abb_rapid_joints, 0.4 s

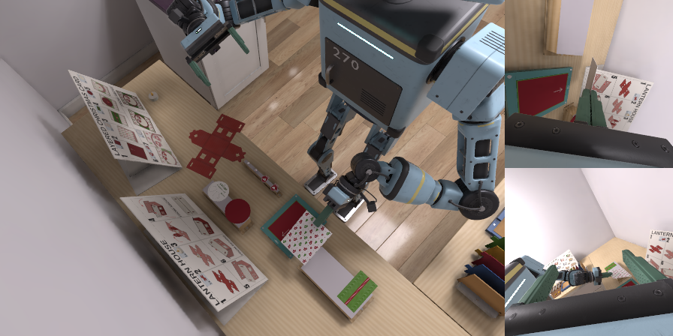R joints 49 48 -8 117 -60 62 -11, 403 -183 1309, 19 98 -7, 92 -21 -32, 110. L joints 24 38 -48 129 -12 -76 -29, 439 186 948, 85 1 -53, 53 0 85, 0. Torso joints 514. Camera 705 331 1974, -22 -36 -91, -73 68 -10
T_ROB_R: MoveAbsJ [48.7,48.3,-7.9,117.2,-59.5,62.1,-11.0], vmax, fine, tool0;
T_ROB_R: g_MoveTo 110.0;
T_ROB_L: MoveAbsJ [24.1,38.3,-48.0,129.3,-11.5,-76.1,-29.3], vmax, fine, tool0;
T_ROB_L: g_MoveTo 0.0;
Set_torso [513.9];

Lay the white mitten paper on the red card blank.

T_ROB_R: MoveAbsJ [48.6,48.2,-8.0,117.2,-59.6,62.1,-11.0], vmax, fine, tool0;
T_ROB_L: MoveAbsJ [24.0,27.9,-54.3,123.1,-20.3,-78.1,-28.9], vmax, fine, tool0;
